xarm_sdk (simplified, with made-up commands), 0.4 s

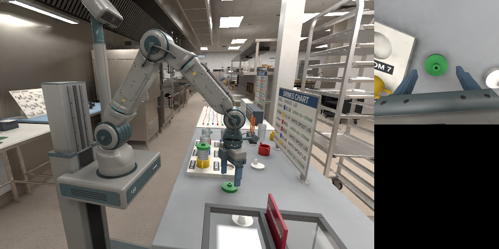R 530 13 52, -1 1 -100, 55 -83 -1, 82. Base. Camera 537 -639 422, -25 93 -26, 97 25 0
arm.set_servo_cartesian([529.7, 13.0, 52.3, -179.5, 0.2, 33.7])
arm.set_gripper_position(635)
base.move(0.0, 0.0, 0.0)

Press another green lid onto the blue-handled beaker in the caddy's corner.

arm.set_servo_cartesian([529.1, 13.5, 29.0, -179.5, 0.2, 33.6])
arm.set_gripper_position(596)
